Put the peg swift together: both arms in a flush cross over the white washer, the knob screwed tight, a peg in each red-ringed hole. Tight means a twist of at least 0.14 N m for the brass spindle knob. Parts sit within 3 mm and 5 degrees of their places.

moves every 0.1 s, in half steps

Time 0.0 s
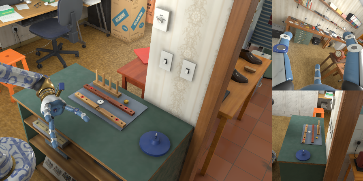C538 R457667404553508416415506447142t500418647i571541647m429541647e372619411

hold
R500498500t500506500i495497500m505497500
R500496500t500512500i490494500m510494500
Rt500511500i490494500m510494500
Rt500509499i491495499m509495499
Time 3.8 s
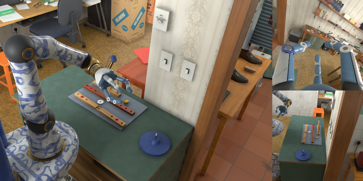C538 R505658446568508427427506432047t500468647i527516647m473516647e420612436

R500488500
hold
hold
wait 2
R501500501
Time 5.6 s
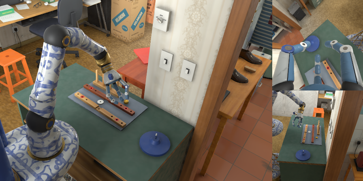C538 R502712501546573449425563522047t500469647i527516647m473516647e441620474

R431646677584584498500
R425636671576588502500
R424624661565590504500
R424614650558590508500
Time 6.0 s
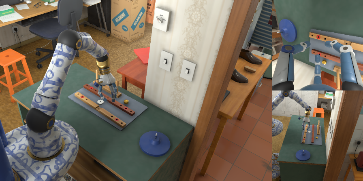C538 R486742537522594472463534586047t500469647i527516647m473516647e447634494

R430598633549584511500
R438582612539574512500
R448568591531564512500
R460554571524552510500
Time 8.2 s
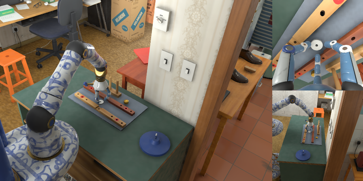C538 R470770567500600500536500593043t500471647i526515646m474515646e449653509

R500510497500504500500
R501510499
R501510499500502500500
R500510500
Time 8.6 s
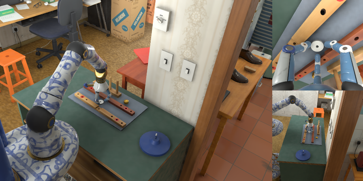C538 R470772566500600500538500592043t500471647i526515646m474515646e449654510

R499510499
R500510500
R500510500
R500500500
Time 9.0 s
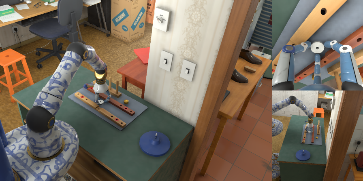C538 R470774566500600500538500592043t500471647i526515646m474514646e449656510

hold
hold
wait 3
Rt500501500
R501500501500504500500t500503499i498499499m502499499
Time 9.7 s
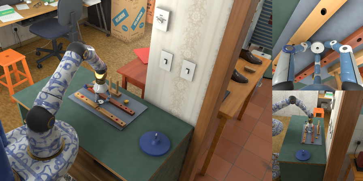C538 R470774566500600500538500592043t500471647i526515646m474515646e449655510

R501500501499508501500t500506498i494496498m506497498
R500502500499508501500t500507497i491495497m509495497
R499506499t500498501i500500501m499500501
R499506499500502500500i503502502m497502502
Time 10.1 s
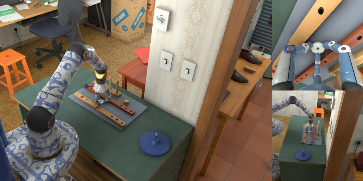C538 R470774567500600500543500590033t500476645i521512645m479512645e449656511

R500500500500500500500t500495502i504502502m496503502
hold
Rt500499500m497502501
hold
Rt500501500i500500499m498502501
Ri500499500m498502501
Rt500502500i498499500m500501501
Rt500506500i496498500m504498500
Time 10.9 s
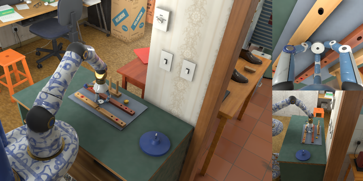C538 R470774567500600500543500590040t500472647i525514646m476514647e449656511

hold
Rt500506500i496498500m505497500
Rt500502499i499499499m502499499
R499502499t500504498i495496498m506497498
R499504499
hold
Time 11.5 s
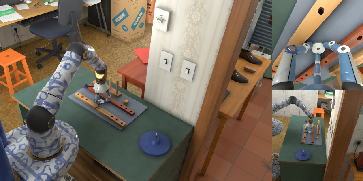C538 R470774567500600500543500590034t500476647i522513647m478513647e449656511

R500504500
hold
hold
R499504499
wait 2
R499492499
R500478497
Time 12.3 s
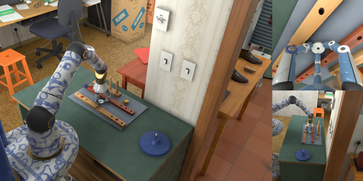C538 R470773566500600500543500590034t500476647i522513647m478513647e449656511

R509450492504502499500
R519430482510502493500i494498498m504497498
R539428463517502489500i495498498m503497499
R559438446523504486500
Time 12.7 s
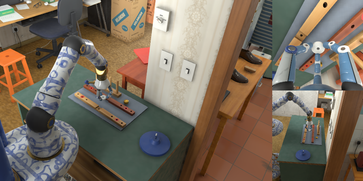C538 R476760561505599509544489589034t500476647i522513646m478512647e448644503

R574450432524504485500
R575462428523504484500m505498498
R578472428519504485500
R579476430510504488500
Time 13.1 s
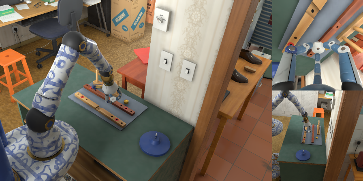C538 R492752547516596524544471585033t500476647i522513646m478513647e452632488

R581480428503504492500
R579482430497504494500
R579484430494504494500
R582484430494504494500
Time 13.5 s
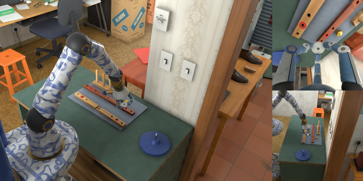C538 R509749532522595523545470584034t500476647i522513646m478513647e458628479

R581484428494504494500
R581484428496504496500
R579484430496504496500
R582484430494504497500
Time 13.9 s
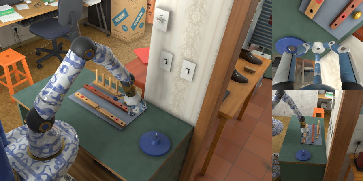C538 R526745517525595519546471584034t500476647i522513646m478513647e464628471

R582486430490504504500
R582488430487504512500
R585492430487502521500
R582496433485502525500
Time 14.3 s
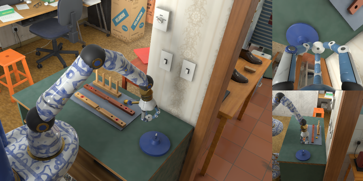C538 R541743504517598511550481585034t500476647i522513646m478513647e474632465

R579502435485502525500
R572510442487504521500
R559520452491502514500
R546528461493502510500
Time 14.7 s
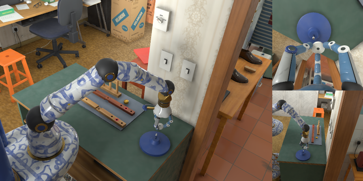C538 R557746490501600501553498585034t500476647i522513646m478513647e487645462

R530532474
R519532485
R509526492499500499500
R503516497
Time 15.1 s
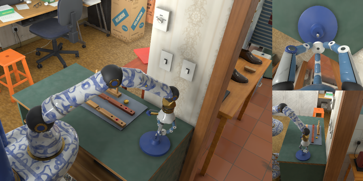C538 R560752487499600500553501585034t500476647i522513646m478513647e492652462

R500508500
hold
hold
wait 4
R497500500
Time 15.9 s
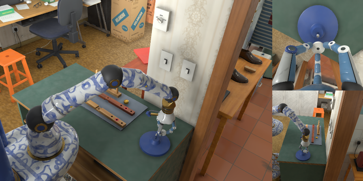C538 R560753487500600499553501585034t500476647i522513646m478513647e492652462

R494500500
R490498501
R489498500i496496499m504499499
R489500500
